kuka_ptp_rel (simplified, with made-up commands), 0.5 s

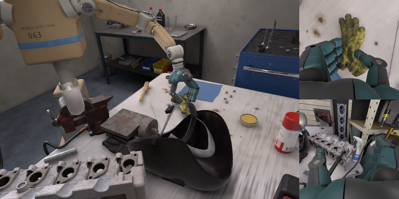R joints 5 35 110 67 -32 59, 628 -259 355, 87 48 -14, 49 -87 7, 156, tips 0 -96 181, 43 93 184, 14 93 184, -14 93 184, -43 93 184. L joints -18 67 79 -109 47 -102, 347 707 71, 34 10 -93, 8 -99 -7, 37, tips 0 31 178, 43 -32 183, 14 -32 183, -14 -32 183, -43 -32 183. Torso joints 603. Camera 1256 400 673, -84 10 -53, 17 98 -9

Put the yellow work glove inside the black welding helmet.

R: PTP_REL {A1 0.05, A2 -0.05, A3 -0.04, A4 -0.04, A5 -0.05, A6 -0.01}
L: PTP_REL {A1 -4.33, A2 13.77, A3 14.81, A4 3.34, A5 1.27, A6 23.42}
L: GRIP(26.3)
L: SET_thumb({thumb_x 0.0, thumb_y 9.7, thumb_z 3.7})
L: SET_index({index_x 0.0, index_y -3.3, index_z 1.9})
L: SET_middle({middle_x 0.0, middle_y -3.3, middle_z 1.9})
L: SET_ring({ring_x 0.0, ring_y -3.3, ring_z 1.9})
L: SET_little({little_x 0.0, little_y -3.3, little_z 1.9})
